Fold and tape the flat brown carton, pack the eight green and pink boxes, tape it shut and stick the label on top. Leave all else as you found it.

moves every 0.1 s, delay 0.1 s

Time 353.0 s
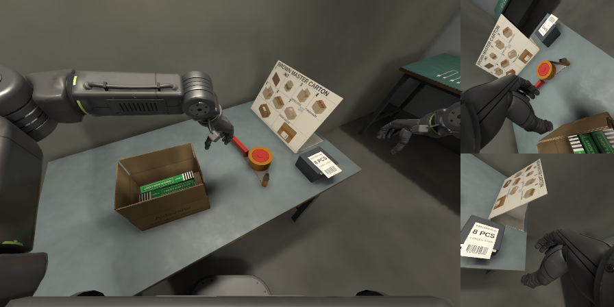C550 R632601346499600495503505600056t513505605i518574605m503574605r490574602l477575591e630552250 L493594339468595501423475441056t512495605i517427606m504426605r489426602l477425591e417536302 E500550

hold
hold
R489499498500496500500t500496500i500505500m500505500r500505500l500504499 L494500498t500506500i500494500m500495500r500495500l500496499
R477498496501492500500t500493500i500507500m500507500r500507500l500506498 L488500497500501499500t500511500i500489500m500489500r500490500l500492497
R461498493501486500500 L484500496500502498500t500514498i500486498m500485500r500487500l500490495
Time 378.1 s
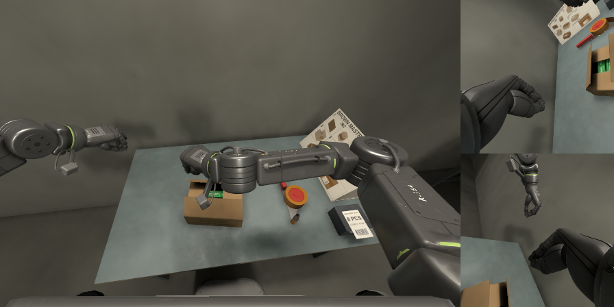C550 R475597317472593524428463559000t510535604i518540605m503542605r490542602l477544591e582573302 L418597337492595530429516431000t514462604i518453606m504459604r490458602l477456592e375551245 E500550

B507498580
Rt501502499i501502501 B507498581
B507498581
B507498580
Rt500502499 B507499579
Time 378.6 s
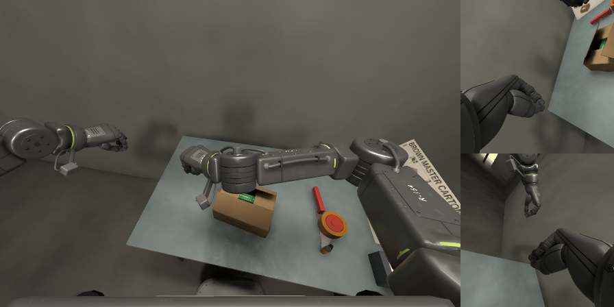C550 R475597317472593524428463559000t511535603i519542606m503542605r490542602l477544591e582572301 L419597337492595530429516431000t514462604i518453606m504459604r490458602l477456592e375551245 E500550

B507499576
Ri499499499 B506498573
B506498568
Rt500502500 B506499563
Lt499497499 B505499557
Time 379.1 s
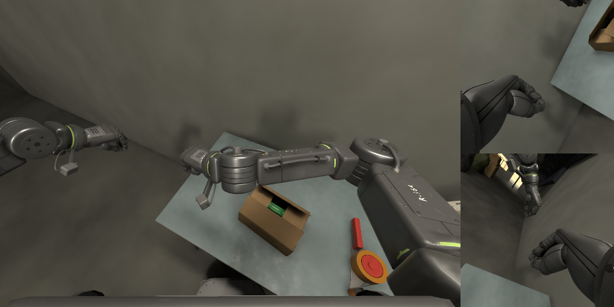C550 R475597317472593524428463559000t511536603i519542605m503542605r490542602l477544591e582572302 L419597337492595530429516431000t514462604i518453606m504459604r490458602l477456592e375551245 E500550

Rt500503500 B504499550
Ri500498500 B504499543
B503499536
B502499528
B502499519
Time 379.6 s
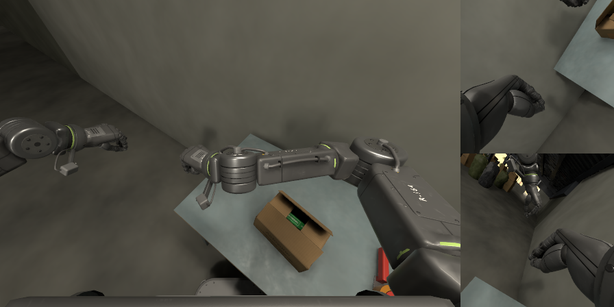C550 R475597317472593524428463559000t511536604i519542606m503543605r490542602l477544591e581572303 L419597337492595530429516431000t513462604i518454606m504459604r490458602l477456592e375551243 E500550

Rt499502499i499498499 B501500510
hold
Ri499498499
Rt500503499
hold
hold
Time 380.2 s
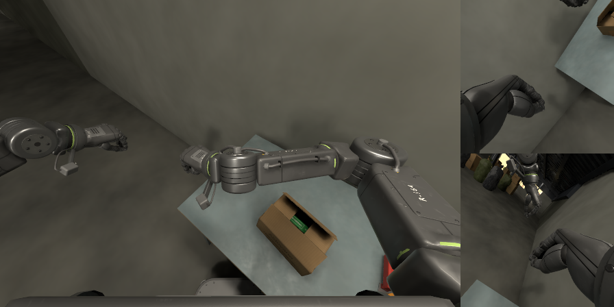C550 R475597317472593524428463559000t511536604i518542605m503543605r490542602l477544591e579572304 L419597337492595530429516431000t513462604i518454606m504459604r490458602l477456592e375551242 E500550

Rt500502500i500499500
Rt499493502i501511503m500505502r500498498
Rt498478503i503527503m499520504r502489487l504494495
Rt497463501i501536501m499536502r503486469l508486481
Rt501461497i500533497m502536499r502493463l506488467
Rt502473496r500502471l501497468
Rt503487497i500513497m503514497l499502480
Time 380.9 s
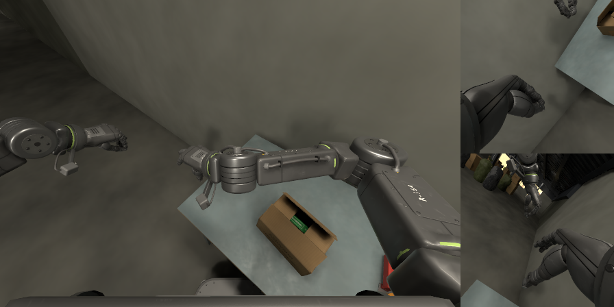C550 R475597317472593524428463559070t509497605i520580607m504580608r493529565l484529565e579572304 L419597337492595530429516431000t513462604i518454606m504459604r490458602l477456592e375551242 E500550

Rm501507498l500502493
Rl500500498
R504502499t500505501i500495500m500496499r500502498l500501498 Lt499500500i500501500m500497502r500497501l499497501
R509509498501500501500t500511501i500489501m500489500 Lt499518504i500485503m499480505r499484504l496486502
R517517497502501502500t501515501i500486500m500488500 Lt499539502i501468501m499461503r499465503l496467499
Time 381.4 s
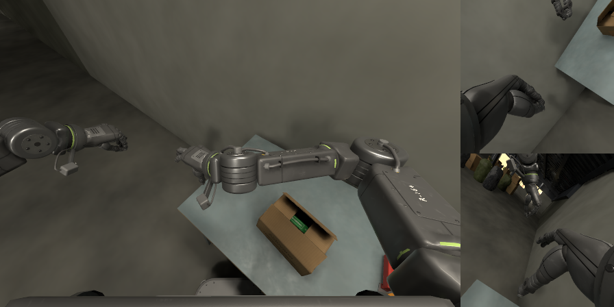C550 R476598317472593524428463559080t511493604i520584605m505586605r492533556l482533551e580573304 L419597337492595530429516431000t513463604i518453606m504457605r489456603l476454593e375551242 E500550

R526525495503501503500t501512500i500489500m500488500l500500499 Lt500545498i499465499m500461500r499458498l500462494
R535531492503500504500t501503500i500498500m500498500 Li499473495r501470496
R543535488503499504500t501509500i500495500m500494500r500500498l500500498 Lm501486496
R549537483503497504500t500503500i500498500m500496500r499500500l500499500e553515456 Li500494498r501495499l502494497
R553536479502496503500t500505500m500498500l500499500e555507451 Lm500496499
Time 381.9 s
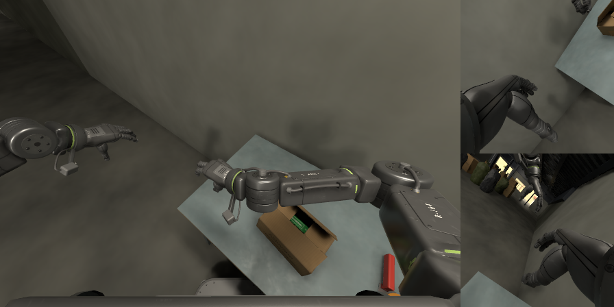C550 R489610314467590528430457557051t513508605i520571605m505573605r492534555l482533549e593581294 L419597337492595530429516431081t513510604i517412604m503413606r489412603l476415588e375551242 E500550

R554533475501495502500t500499500m500499500r500500501l500500501e554498448 Li500499500
R555529472501494501500e551490446
R555526470500492500500
R555524469500491500500
R555522468499490499500
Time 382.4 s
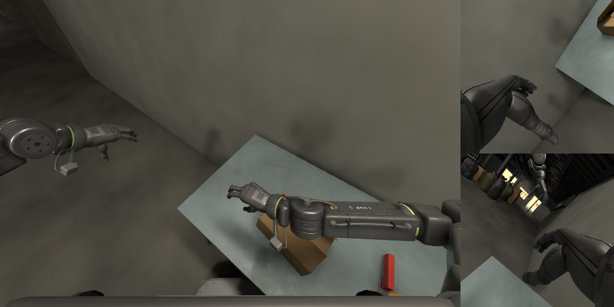C550 R512624304462589526427454550050t513509605i520571605m505571605r492534556l482533550e617580272 L418597338492595530429516431081t513511603i518411604m503410605r489410603l477412586e374551242 E500550

R555520468499489498500
R556518467499488498500
R556517467499487498500
R556517466498485497500
R556516465498484496500
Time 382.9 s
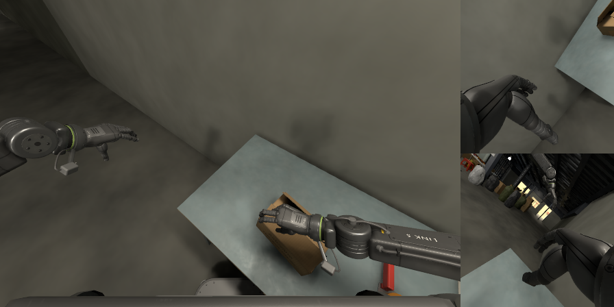C550 R536632289460590519418456537050t513509605i520571605m505571605r492534556l482533550e630567248 L418597338492595530429516431081t513511603i518411604m503410605r489410603l477412586e374551242 E500550

R557514466498483496500
R557512467499483496500
R557512467499482496500
R557512467499480495500
R556512468499479495500
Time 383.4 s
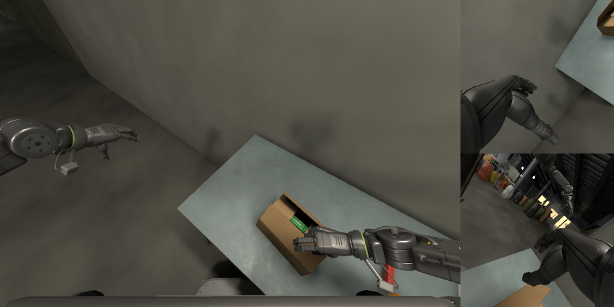C550 R561638274463592507409462514050t513509605i520571605m505571605r492534556l482533550e633552237 L418597338492595530429516431081t513511603i518411604m503410605r489410603l477412586e374551243 E500550

R556511469499477494500
R557512470500475494500
R558512471500473494500
R558512472501472494500
R558513474502470493500
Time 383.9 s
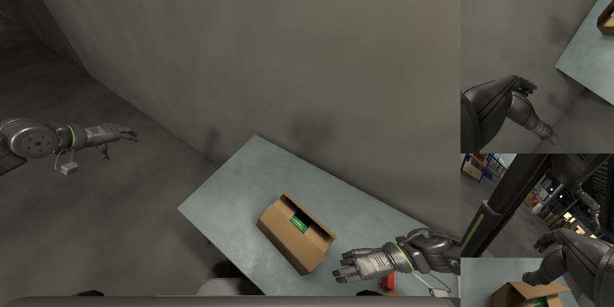C550 R583643261469595495406469484050t513509605i520571605m505571605r492534556l482533550e633545235 L418597338492595530429516431081t513511603i518411604m503410605r489410603l477412586e374551243 E500550

R556513477503469493500
R554514480503467493500
R551514484503467494500
R549514487504467495500
R545514491504467496500
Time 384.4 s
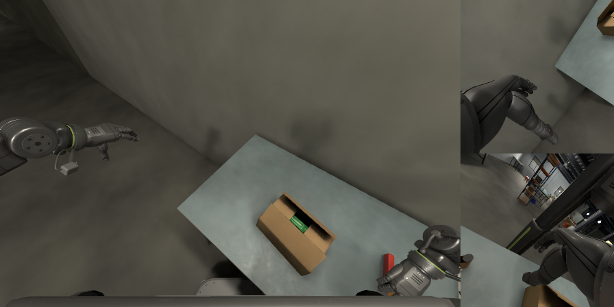C550 R611649250484598487425479437050t513508605i520571605m505571605r492534556l482533550e633547236 L418597338492595530429515431081t513511603i518411604m503410605r489410603l477412586e374551243 E500550

R542515494505466496500
R540516497505466496500
R537516500505466497500
R535516503505467498500
R533517506505466499500
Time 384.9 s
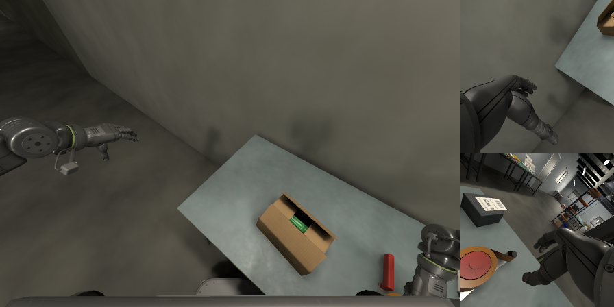C550 R630655247495599488465487407050t513508605i520571605m505571605r492534556l482533550e633552238 L418597338491595530429515431081t513511603i518411604m503410605r489410603l477412586e374551243 E500550

R531518509505466499500
R529518511505466500500
R527519514505467500500
R525519516505466501500
R523520519505466501500
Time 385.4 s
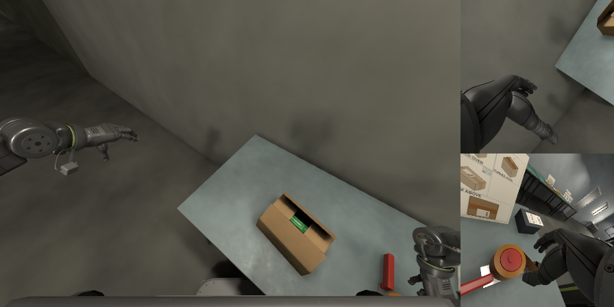C550 R644662251501600492514492401050t513508605i520571605m505571605r492534556l482533550e632557239 L418597338492595530429515431081t513511603i518411604m503410605r489410603l477412586e374551243 E500550

R521520521504466501500
R520521523504466501500
R518521526504466501500
R516521527503467502500
R513520527503470502500
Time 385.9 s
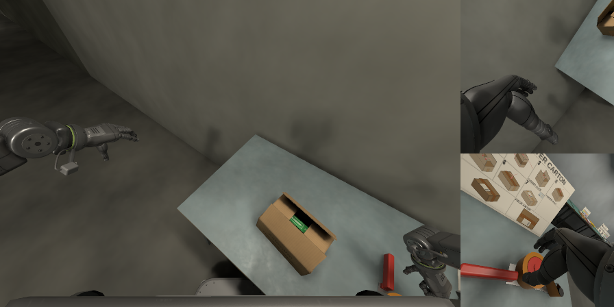C550 R655670260501600497561497421050t513508605i520571605m505571605r492534556l482533550e631564240 L418597338491595530429515431081t513511603i518411604m503410605r489410603l477412586e374551243 E500550

R511518525502474501500
R508515522502478501500
R504512517502483501500
R501507511
hold
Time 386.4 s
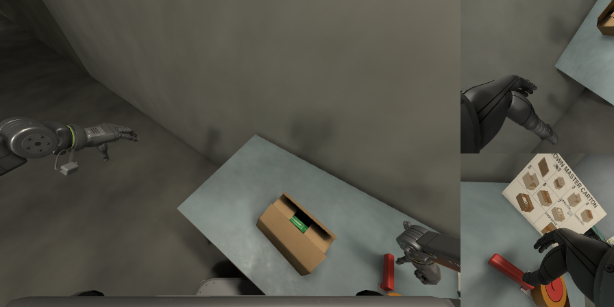C550 R660677269500600499584499446050t513508605i520571605m505571605r492534556l482533550e630570242 L418597338491595530429515431081t513511603i518411604m503410605r489410603l477412586e374551242 E500550

hold
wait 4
R498500499 L499500499
hold
hold
L499499498
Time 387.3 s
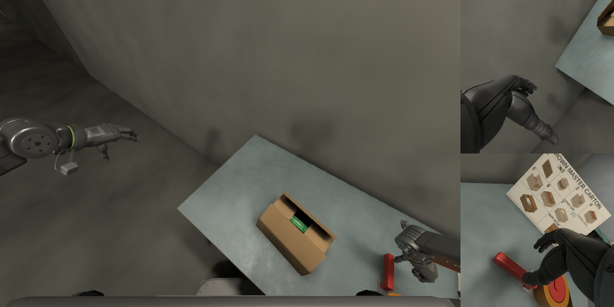C550 R659678270500600500585500448050t513508605i520571605m505571605r492534556l482533550e629571242 L418597338491595530429515431081t513511603i518411604m503410605r489410603l477412586e374551242 E500550

hold
hold
R499507501
R499516502500501500500
R500527502
R500535501
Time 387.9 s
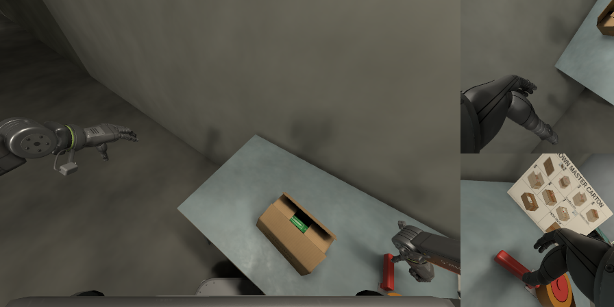C550 R659681270500600500585500447050t513508605i520571605m505571605r492534556l482533550e629573243 L418597338492595530429515431081t513511603i518411604m503410605r489410603l477412586e374551242 E500550

R499535500
R499531499
R499525499
R500521498
R500518499
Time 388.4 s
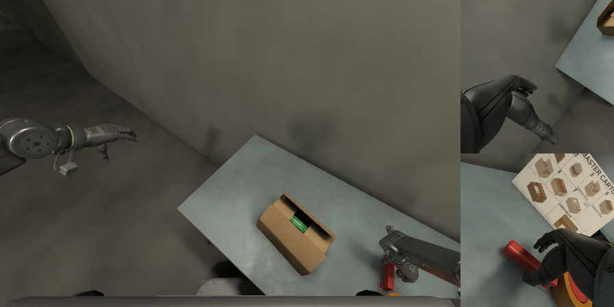C550 R659695271500600500585500447050t513508605i520571605m505571605r492534556l482533550e622587246 L418597338491595530429515431081t513511603i518411604m503410605r489410603l477412586e374551242 E500550

R500515499
R499510499
hold
hold
Rt500502500i500497500m500497500
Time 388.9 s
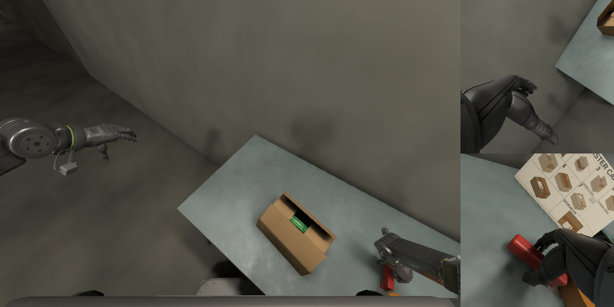C550 R659700270500600500585500447050t513508605i520571605m505571605r492534556l482533550e618593248 L418597338491595530429515431081t513511603i518411604m503410605r489410603l477412586e374551242 E500550

Rt500505500i500495500m500495500
Ri500495500m500495500
Rt500504500i500495500m500495500
Rt500504500i500495500m500495500
Rt500504500i500495500m500495500
Rt500504500i500495500m500495500
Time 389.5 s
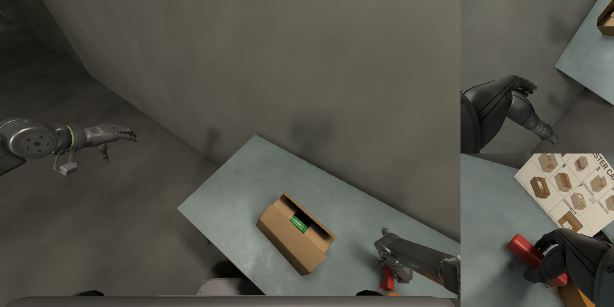C550 R659700270500600500585500447037t513514605i520563605m505564605r492534556l482533550e618593248 L418597338491595530429515431081t513511603i518411604m503410605r489410603l477412586e374551242 E500550

Rt500504500i500495500m500495500
Rt500504500i500495500m500495500
Rt500505500i500495500m500495500
Rt499505500i500495500m500495500
Rt499505500i500495500m500495500
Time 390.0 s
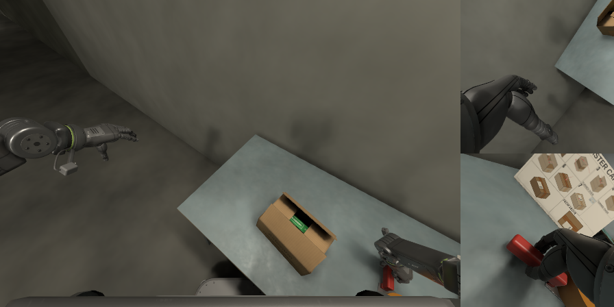C550 R659700270500600500585500447023t513520605i520556605m505556605r492534556l482533550e618593248 L418597338491595530429515431081t513511603i518411604m503410605r489410603l477412586e374551242 E500550

Rt499500500m500497500
Rt502515496i499493498m500494497r500500499l500500499
Rt504530487i498487494m499487493r500500497l500500498
Rt506540478i497482491m499482490l501500498
Rt505538480l501500498
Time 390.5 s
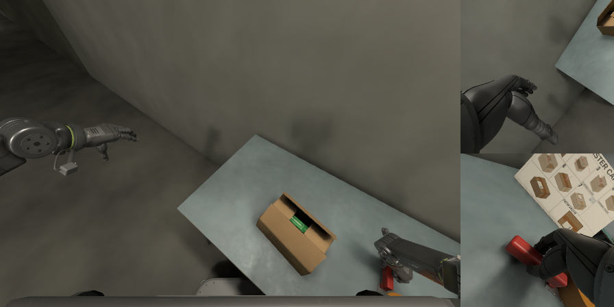C550 R659700270500600500585500447017t513523604i520552605m505553605r492534554l482533549e618593248 L418597338492595530429515431081t513511603i518411604m503410605r489410603l477412586e374551242 E500550

Ri497480492m500481490r500500498l501501498
Rt505537480r500500498
Rr500500498l500500498
hold
Rt504540479r500500498l500500498
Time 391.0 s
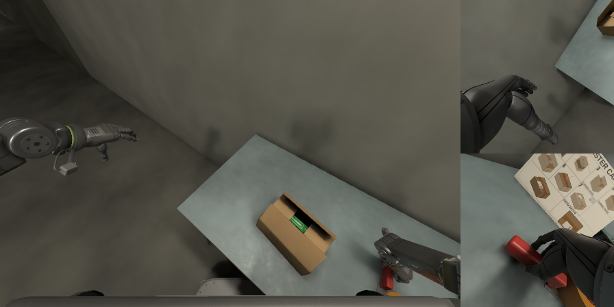C550 R659700270500600500585500447015t514522605i526550605m500551604r492534551l482533546e618593248 L418597338491595530429515431081t513511603i518411604m503410605r489410603l477412586e374551242 E500550

hold
Ri491482492m504483491r500500498l500501498
hold
hold
Rt503540478i490480490m498485492r500501499l500501499
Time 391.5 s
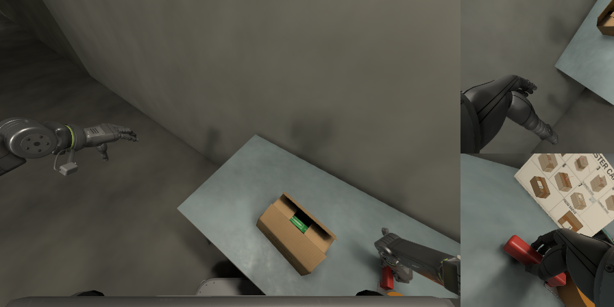C550 R659700270500600500585500447016t515522605i526550605m507551605r492534548l482534544e618593248 L418597338492595530429515431081t513511603i518411604m503410605r489410603l477412586e374551242 E500550

hold
hold
Rm502482490r499501499
hold
Rt505539479m503481490
R500498499
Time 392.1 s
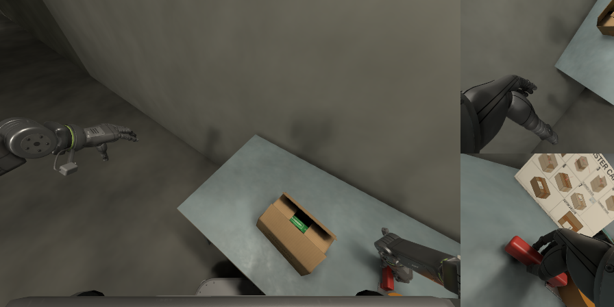C550 R659700270500600500585500447016t513523604i523551605m501552605r491535547l482535543e618593248 L418597338491595530429515431081t513511603i518411604m503410605r489410603l477412586e374551242 E500550

R499493499
R499486498m500483491r500501500
R498477496499500501500
R497469494i493478489
R495459490498500501500
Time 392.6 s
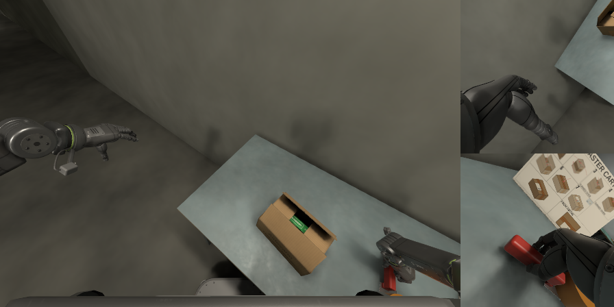C550 R658696270500600499585500447016t514524604i523551605m505553605r491536547l482535543e621589246 L418597338491595530429515431081t513511603i518411604m503410605r489410603l477412586e374551242 E500550

R492453487498500501500
R489451483497500501500
R487452480497500502500i496479490m499481489 L499500499
R485453476
R484455473497500502500
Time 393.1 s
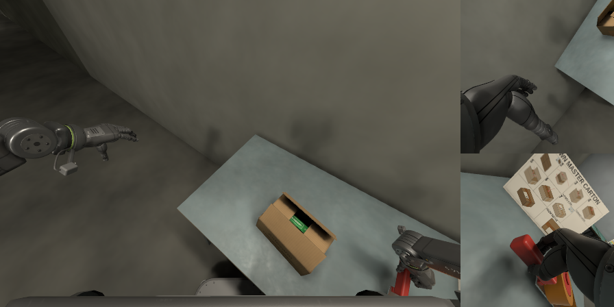C550 R655677265498600497585500447016t511524604i521551605m506554606r491536547l482535543e630569241 L418597338491595530429515431081t513511603i518411604m503410605r489410603l477412586e374551242 E500550

R482458471
R480461469497500502500t508538479i495479489m497481489
R479464466497500502500
R478467464496500502500t511538480i496480491e498463492
R476471461i498481492e497467491
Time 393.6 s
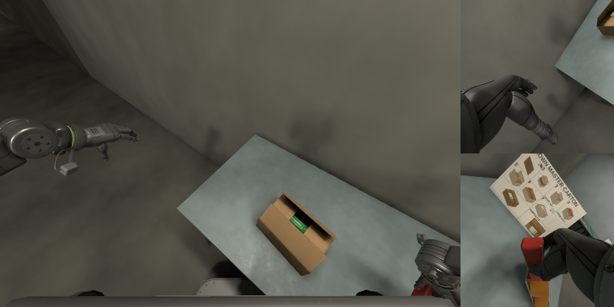C550 R647660252496600495585500447015t508525604i518551604m508554606r491536547l482535543e633548237 L418597338491595530429515431081t513511603i518411604m503410605r489410603l477412586e374551242 E500550

R475474460497501502500
R474477459497501502500
R473480457496501502500
R473484457495500503500
R474487458494501504500
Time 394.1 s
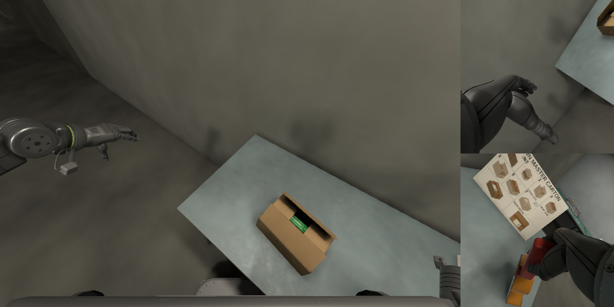C550 R636649235494599491585500447016t512524604i519552605m509554606r491536547l482535543e631535234 L418597338491595530429515431081t513511603i518411604m503410605r489410603l477412586e374551243 E500550

R482489469494506504500t507538479i497479490m496481489
R491490480494512504500
R498490490496517503500
R501489495497520502500i497478490m503483490
R503487496498522501500t498538480
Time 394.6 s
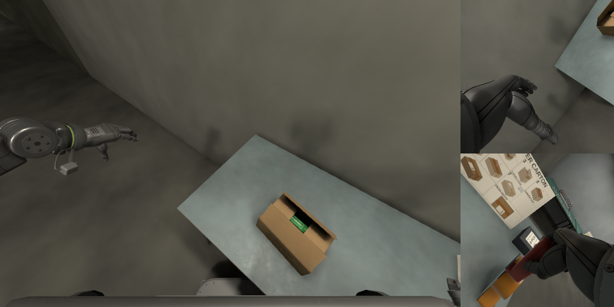C550 R629644223488598485578500437014t521524604i520553605m500549604r491536547l482535543e630530233 L418597338491595530429515431081t513511603i518411604m503410605r489410603l477412586e374551243 E500550

R503487496499523501500t495537480
R502487496500523500500
R502488496500522500500t491536480m502487492
R502487495500522500500
R502488495500522501500t490536480
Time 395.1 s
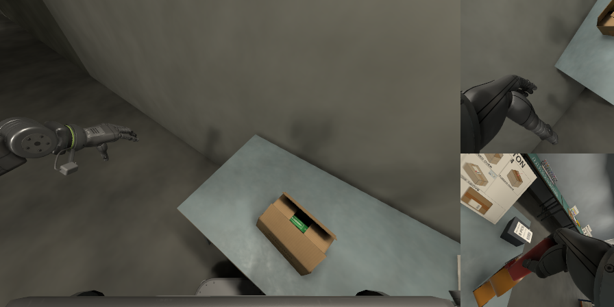C550 R630639221483598489552500415012t524526604i516553605m502547603r491536547l482535543e628524232 L418597338491595530429515431081t513511603i518411604m503410605r489410603l477412586e374551243 E500550

R501487495500523501500t490536480m504485490
R501488495500523501500
R500487495500523500500t490536480
R500488495500523500500i501478490m502484491
R500487495500523500500e496494489
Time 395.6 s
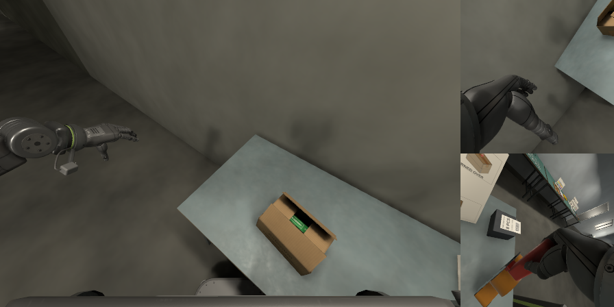C550 R631635220480598496520500402014t518525604i516553605m503551604r491536547l482535543e626519230 L418597338491595530429515431081t513511603i518411604m503410605r489410603l477412586e374551243 E500550

R500487494500522501500
R499487494500522501500t497537480i500480491m502480488
R499488494500522501500
R499491495500523501500
R498493495500523501500i496485493m500481490
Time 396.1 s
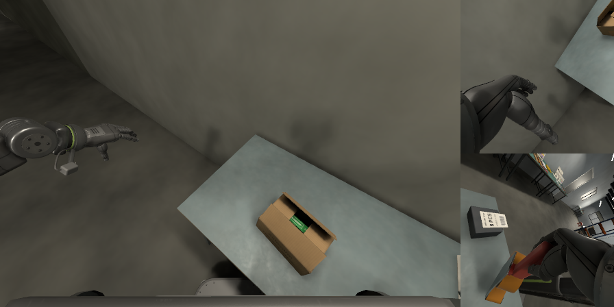C550 R631630218480598502489500401016t510523604i520550605m504553605r491536547l482535543e624516226 L418597338491595530429515431081t513511603i518411604m503410605r489410603l477412586e374551243 E500550

R498496495500522501500t504539480m499482491
R498497495500520500500
R498498496500518500500t507539480m501480489
R499498496500515501500
R499498497500510501500
